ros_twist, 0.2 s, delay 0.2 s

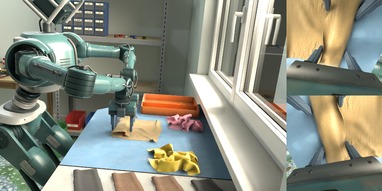R 392 -101 764, 0 16 -99, 100 0 0, 68. L 391 13 763, 0 -15 -99, -100 0 0, 71. Base. Camera 541 -1229 1242, -6 96 -28, 100 7 6

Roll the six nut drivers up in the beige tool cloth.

right_twist: {linear: {x: 0.001, y: -0.003, z: 0.034}, angular: {x: 0.00, y: 0.00, z: 0.00}}
right_gripper: {position: 0.071}
left_twist: {linear: {x: 0.003, y: 0.003, z: 0.034}, angular: {x: 0.00, y: 0.00, z: 0.00}}
left_gripper: {position: 0.074}
cmd_vel: {linear: {x: 0.000, y: 0.000}, angular: {z: 0.00}}
